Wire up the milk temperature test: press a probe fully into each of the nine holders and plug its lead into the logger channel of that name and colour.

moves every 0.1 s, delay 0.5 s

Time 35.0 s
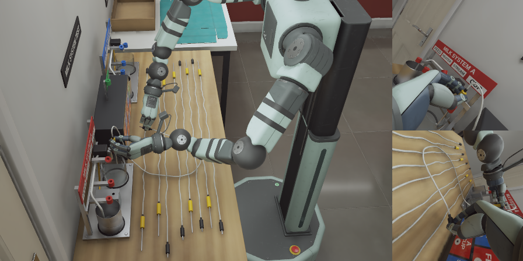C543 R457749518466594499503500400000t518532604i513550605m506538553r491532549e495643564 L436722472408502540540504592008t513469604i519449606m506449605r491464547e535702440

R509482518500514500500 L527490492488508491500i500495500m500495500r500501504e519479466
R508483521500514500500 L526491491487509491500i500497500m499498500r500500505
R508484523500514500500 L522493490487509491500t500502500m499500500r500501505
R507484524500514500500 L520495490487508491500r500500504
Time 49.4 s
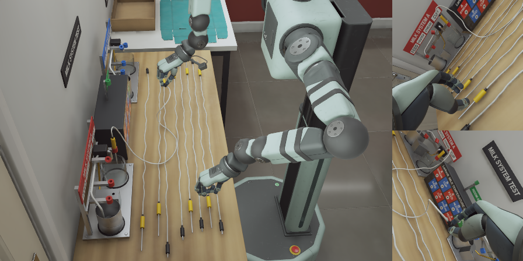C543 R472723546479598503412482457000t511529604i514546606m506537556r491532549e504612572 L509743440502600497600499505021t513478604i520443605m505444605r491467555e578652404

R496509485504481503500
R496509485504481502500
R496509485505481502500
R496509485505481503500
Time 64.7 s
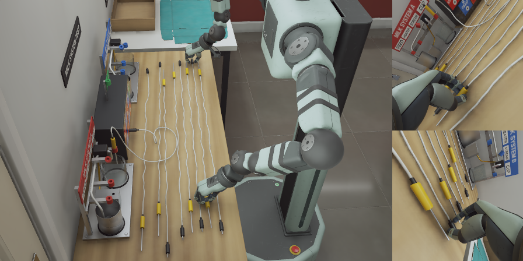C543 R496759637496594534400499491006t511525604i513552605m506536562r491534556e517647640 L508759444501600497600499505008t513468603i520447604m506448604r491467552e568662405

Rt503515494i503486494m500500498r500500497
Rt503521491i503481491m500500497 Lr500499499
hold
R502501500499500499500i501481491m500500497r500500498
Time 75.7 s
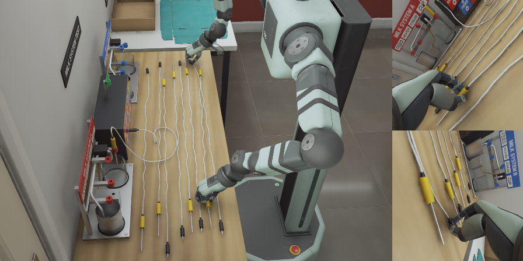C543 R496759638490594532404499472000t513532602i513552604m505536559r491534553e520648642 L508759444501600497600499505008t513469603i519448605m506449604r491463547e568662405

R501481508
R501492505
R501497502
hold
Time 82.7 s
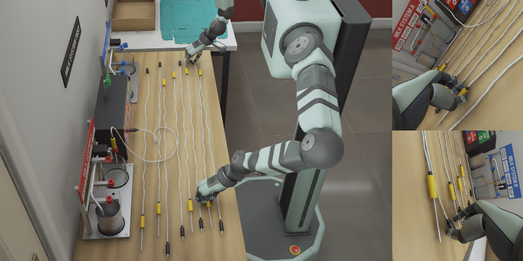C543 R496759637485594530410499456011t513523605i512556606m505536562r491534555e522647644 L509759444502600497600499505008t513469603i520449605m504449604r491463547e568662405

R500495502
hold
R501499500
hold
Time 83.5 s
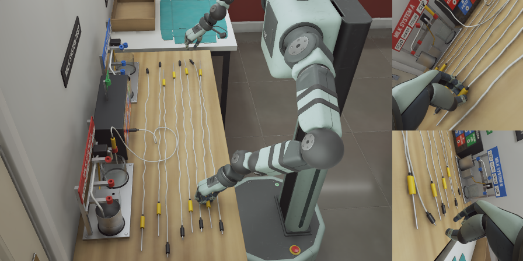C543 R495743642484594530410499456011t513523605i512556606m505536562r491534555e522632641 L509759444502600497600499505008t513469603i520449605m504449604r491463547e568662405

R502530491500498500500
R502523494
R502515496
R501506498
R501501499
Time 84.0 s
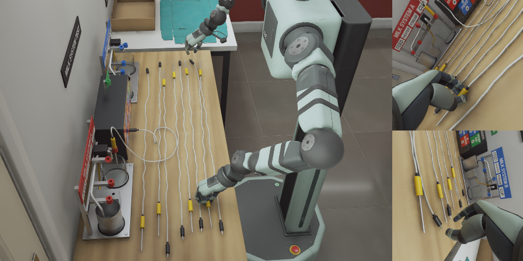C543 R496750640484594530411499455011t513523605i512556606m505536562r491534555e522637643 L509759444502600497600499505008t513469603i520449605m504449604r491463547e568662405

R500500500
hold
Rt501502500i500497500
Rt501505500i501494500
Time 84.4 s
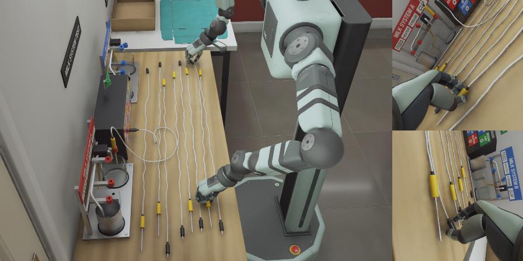C543 R496759637484594530411499454011t512523604i512556606m505536562r491534555e523648644 L509759444502600497600499505008t513469603i520449605m504449604r491463547e568662405

hold
Rt501506500i501493500
Rt500505500i500493500 Lt502486495i498508497
Rt500505500i501493500
Rt500501500i501494499
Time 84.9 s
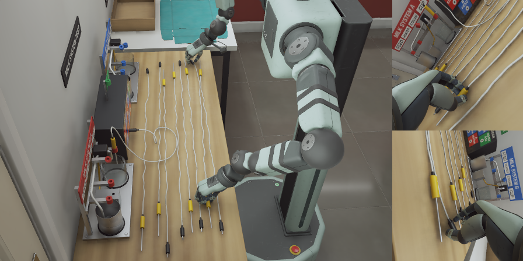C543 R496759637484594530411500454010t512523605i512555606m505536562r491534555e523648644 L509759444501600497600499505008t513469603i520449605m504449604r491463547e568662405

Rt501508497i502490496m500500499r500500499
Rt502516494i503483492m500500497r500500497
Rt503522491i504479490
Rm500500497
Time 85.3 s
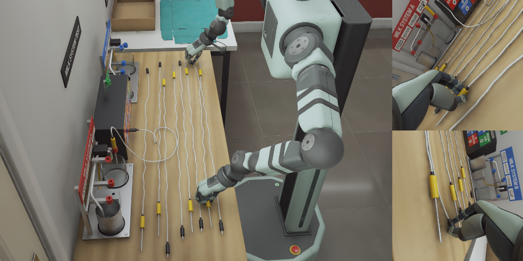C543 R496759637483594530411499454003t513528605i513550607m505536562r491534555e523648644 L509759444501600497600499505008t513469603i520449605m504449604r491463547e568662405

Rm500500497r500500498
Rr500500498
Rm500500497r500500498
hold
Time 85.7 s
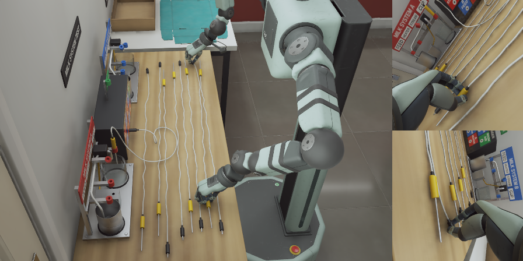C543 R496759637484594530411499454001t513528605i513547606m505536560r491534554e523648644 L509759444502600497600499505008t513469603i519449604m504450604r491463547e568662405

Rm500500498r500498498
hold
hold
hold
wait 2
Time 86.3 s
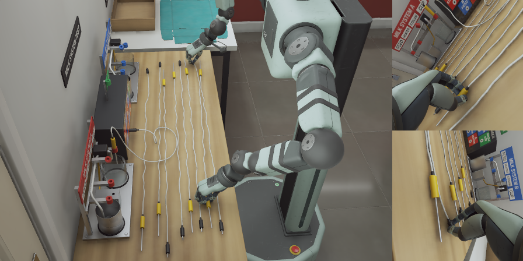C543 R496759637484594530411499454000t513529604i513547606m506537556r491534550e523648644 L509759444501600497600499505008t513469603i519449604m504450604r491463547e568662405

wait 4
R499490498500498500500 L498488501502498501500
R496478496500497500500 L495473502504497503500
R494466494500496500500 L491459503506497505500t501484494i499509497m501508497
R493460492500495500500 L489452504508496506500
R492460486500492500500 L487453502511494507500
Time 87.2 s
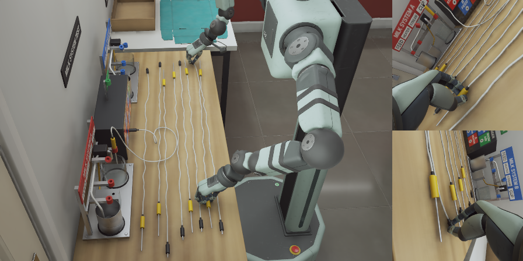C543 R496759637484594530411499454000t513529604i513547606m506537555r491532549e523648644 L509759444501600497600499505008t513469603i519449604m504450604r491463547e568662405

R490463480500490500500 L485459499513493508500
R490470472500488500500 L485468496514492509500
R489477466500486500500 L484474494515492510500
R489482464500484500500 L484476494515492510500
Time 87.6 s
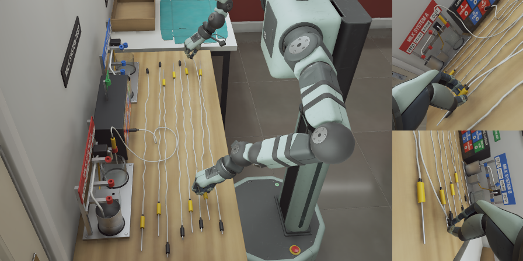C543 R493749635482594529414499449000t513529604i513547606m506537555r491532549e521639642 L505746445497600504600503509007t513469603i520449604m505450604r491463547e572657404

R489484463500484500500 L485477494514492510500
R490484462500484500500 L485477495514492510500
R490484463500485500500 L485477495514492510500
R489484463500485500500 L485477495514492510500
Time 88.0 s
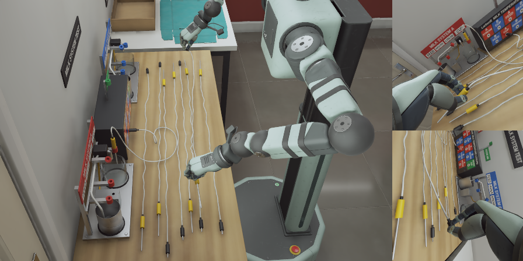C543 R489734625478594526423499436000t513529604i513547606m506537555r491532549e517624634 L499730445483596522597512521007t513470603i520450604m506450604r491463547e580650405

R489486463500485500500e497492484 L485478495514492510500e494495499
R488491462500485500500e493492475 L483479496514492510500
R486497461500485500500 L482482498514492509500t503483493
R485505461500486500500 L480484498514492509500
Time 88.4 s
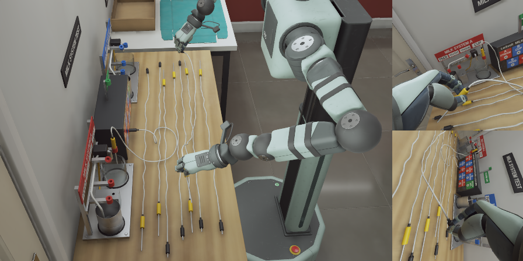C543 R484727609472594520441500420000t513529604i513547606m506537555r491532549e513616623 L491720443466586539591520536007t512470603i520450604m506449604r491463547e584648405

R485511462500487500500 L479485498514493510500
R485516463500488500500 L479486498514492510500
R485517464499489500500 L479487499514492510500
R485517464499489500500 L479487500514492510500
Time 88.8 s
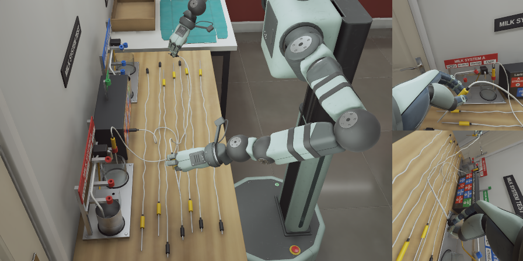C543 R478723592469594514460500408000t513529604i513547606m506537555r491532549e510611613 L483710442449570550583523551007t512470603i520450604m506449604r491463547e583647405

R485517465500489500500 L479487500514492510500
R485518465500489501500 L479487500514492509500
R484520467500490501500 L478488500514492509500
R483523471500491500500 L475490499514492510500
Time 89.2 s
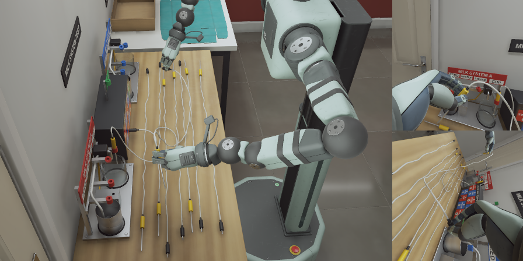C543 R471728575467594507478500402000t513529604i513547606m506537555r491532549e503615601 L473704441434550556573522565007t513469603i520450604m506450604r491463547e578652404

R482526474500493500500 L472494500514492510500e471523508
R483526480500495500500 L469501500512493508500e469525511
R486523486500496500500 L470507500510494506500e470525513
R491517491 L476506501507496505500i499507498
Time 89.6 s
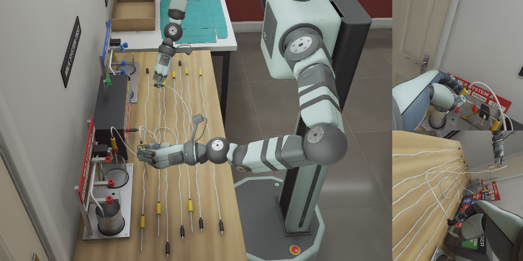C543 R464736559466594502495500400000t513529604i513547606m506537555r491532549e497624591 L462698440422528556561516577007t513469603i520450604m506449604r491463547e569658405

R495510495500499501500 L485506501504497503500
R498504498 L494502500
R500501500
L501499501
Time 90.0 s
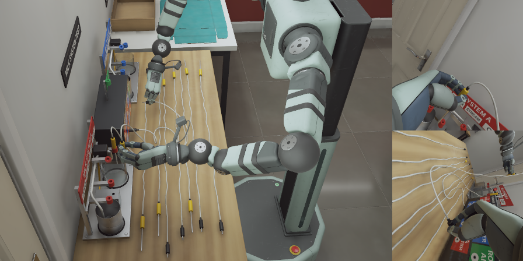C543 R456747549467594499505500400000t513529604i513547606m506537555r491532549e493637585 L449696439414507551551507586007t513469603i520450604m506449604r491463547e557667408

hold
hold
Lt503484494i498508497m498509496
hold
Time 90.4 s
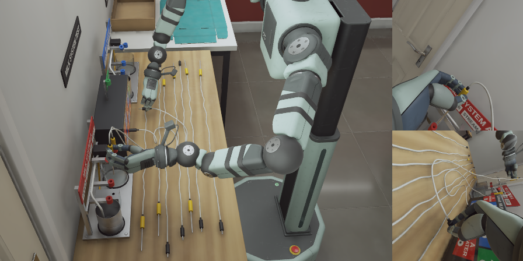C543 R454752546466594498506500400000t513529604i513547606m506537555r491532549e492644583 L443698439412501548548505588007t513469603i520449605m506449604r491463547e550673412

R501499502
hold
R501499502
hold
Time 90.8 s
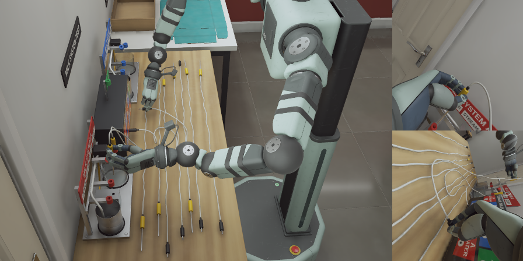C543 R454752546466594498506500400000t513529604i513547606m506537555r491532549e492644583 L442698439412501548548505588007t513469603i520449605m506449604r491463547e549673412

hold
R492500500500501500500 L497507499498500501500
R483500499500503500500 L494514497496500502500
R484500499 L493514498496500502500
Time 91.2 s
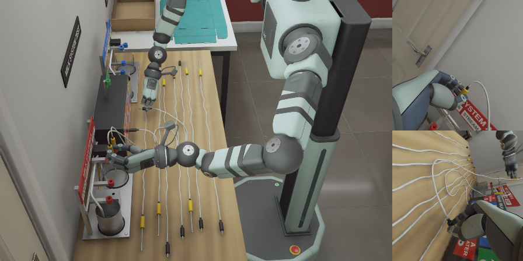C543 R454752547466594498506500400000t513529604i513547606m506537555r491532549e492644583 L443698439412501548548505588007t514469604i519449605m504450604r491463547e549673412

R490499500 L495508499t501483493
R493499501 L497506500
R495499501 L499506501
R496499501 L500505501
R497499500 L501504501
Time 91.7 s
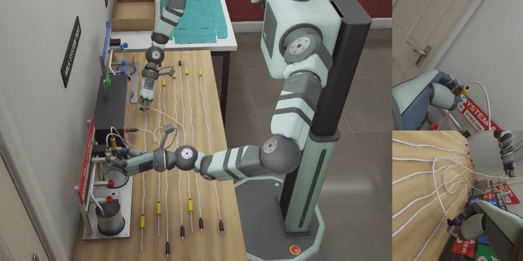C543 R450752546466594499504500400000t513529604i513547606m506537555r491532549e492646583 L441701438412501548548508587007t514469604i519449605m504450604r491463547e548675413

hold
R498499501
L500499501
R498499502500501500500
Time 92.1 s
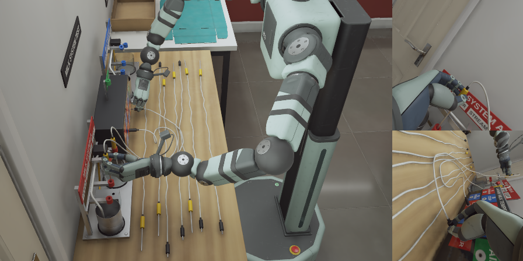C543 R446752546466594499504500400000t513529604i513547606m506537555r491532549e492648583 L439705437412501548548510587007t514469604i519449605m504450604r491463547e545677415

hold
hold
R502499502 L501506501
R505499502 L501514501
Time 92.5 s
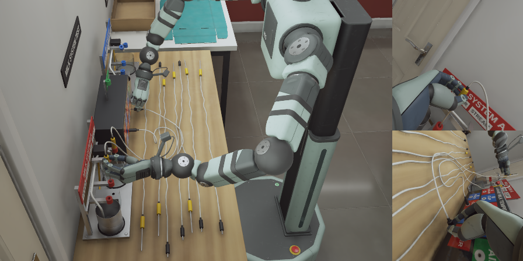C543 R446752546466594499504500400000t514529604i513547606m506537555r491532549e492648583 L439706437412501548548510587007t514469604i519449605m504450604r491463547e545678415

R506500502 L502517502
R506500501 L502514502t500483493
L502510501
R502499499 L502508502
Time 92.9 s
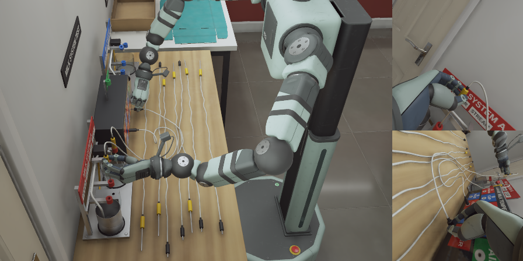C543 R446752546467594499503500400000t514529604i513547606m506537555r491532549e492648583 L439706437412501548548510587007t514469604i519449605m504450604r491463547e545678415

R498500499
R495500500
R495500500
R497499500
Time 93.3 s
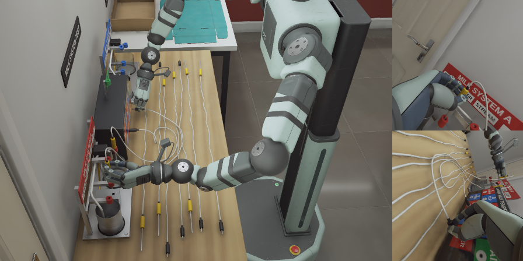C543 R447752546467594499503500400000t513529604i513547606m506537555r491532549e492647583 L439713437412501548548510587007t514469604i519449605m504450604r491463547e543681418

R498499500
hold
R498500501
hold
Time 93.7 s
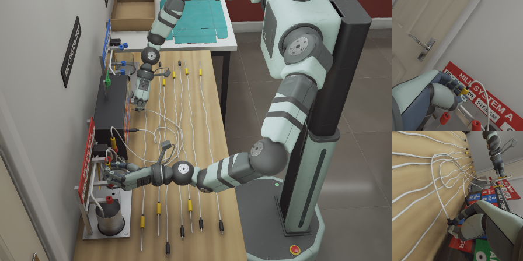C543 R446752546466594499503500400000t513529604i513547606m506537555r491532549e492648583 L439714437412501548548510587007t513469604i519449605m504450604r491463547e543683419

hold
hold
R502499502 L501500501t499491497i500504499m500504498
R505499502 L501498501t500499500i500501500m500501500
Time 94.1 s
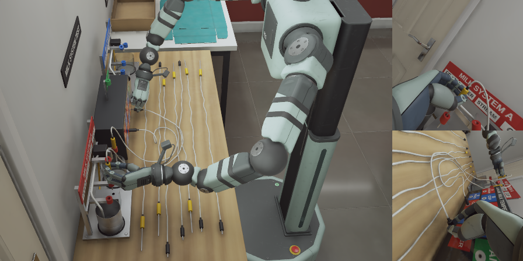C543 R446752546467594499503500400000t514529604i513547606m506537555r491532549e492648583 L439714437412501548548510587007t513469604i519449605m504450604r491463547e543683419

R507499501 Lt500501500i500499500m500499500
R507499501
R511499502 Lt500500499i500499500m500499500
R515499502 L501498501t500501500i500499500m500499500
